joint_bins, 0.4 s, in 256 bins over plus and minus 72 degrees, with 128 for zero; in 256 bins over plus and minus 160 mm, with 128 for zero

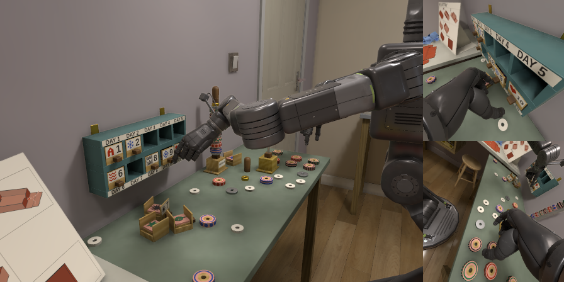R joints 67 79 -85 130 93 -45 -32, 301 -217 132, 0 0 -100, 26 97 -1, 45, tips 15 6 124, 15 88 125, 6 44 74, -10 40 66, -21 39 59. L joints 71 38 -81 92 27 -95 146, 598 264 154, 53 -8 -84, -14 -99 0, 44, tips 15 -6 124, 14 -88 125, 7 -44 74, -10 -40 66, -22 -39 59. Torso joints 308. Base. Camera 13 1037 499, 50 -81 -29, -85 -52 -1

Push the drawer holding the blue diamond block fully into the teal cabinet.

128 128 128 128 128 128 128 119 128 128 128 128 128 128 128 128 128 128 128 128 128 128 128 128 127 128 125 128 129 127 119 128 128 128 128 128 128 128 128 128 128 128 128 128 128 128 128 128 128 128
